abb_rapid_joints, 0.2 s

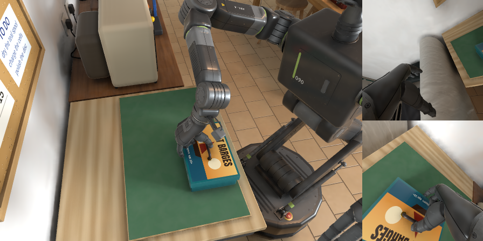R joints 120 17 -114 95 -90 74 -85, 511 -34 84, -30 9 -95, 90 -31 -31, 55, tips 15 -1 125, 15 94 126, 7 45 63, -10 43 56, -22 42 51. L joints 115 77 -68 116 86 -93 37, 437 357 282, 0 0 -100, -100 0 0, 96, tips 15 12 123, 21 -106 124, 4 -106 125, -13 -107 122, -28 -104 102. Torso joints 191. Base. Camera 779 348 765, -32 -57 -76, -87 49 0
T_ROB_R: MoveAbsJ [119.6,17.0,-113.7,94.6,-90.4,73.7,-85.0], vmax, fine, tool0;
T_ROB_R: g_MoveTo 55.5;
T_ROB_R: Set_thumb [15.1,-1.0,124.9];
T_ROB_R: Set_index [14.5,93.9,126.0];
T_ROB_R: Set_middle [6.6,45.1,62.8];
T_ROB_R: Set_ring [-10.1,43.3,55.7];
T_ROB_R: Set_little [-21.9,41.8,51.0];
T_ROB_L: MoveAbsJ [114.6,77.2,-68.2,115.8,86.2,-93.1,37.5], vmax, fine, tool0;
T_ROB_L: g_MoveTo 96.0;
T_ROB_L: Set_thumb [15.1,12.0,123.1];
T_ROB_L: Set_index [21.1,-105.7,124.2];
T_ROB_L: Set_middle [4.0,-106.2,125.3];
T_ROB_L: Set_ring [-12.5,-106.9,121.5];
T_ROB_L: Set_little [-28.1,-104.4,102.2];
Set_torso [190.8];
Set_base [0.0,0.0,0.0];

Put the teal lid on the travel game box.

T_ROB_R: MoveAbsJ [119.1,16.9,-113.9,94.5,-90.8,73.4,-84.8], vmax, fine, tool0;
T_ROB_R: g_MoveTo 40.8;
T_ROB_R: Set_thumb [14.9,6.8,125.8];
T_ROB_R: Set_index [14.6,86.0,126.9];
T_ROB_R: Set_middle [6.6,45.2,62.7];
T_ROB_R: Set_ring [-10.2,43.5,55.4];
T_ROB_R: Set_little [-21.4,41.3,50.8];
Set_base [-0.1,-0.2,0.0];
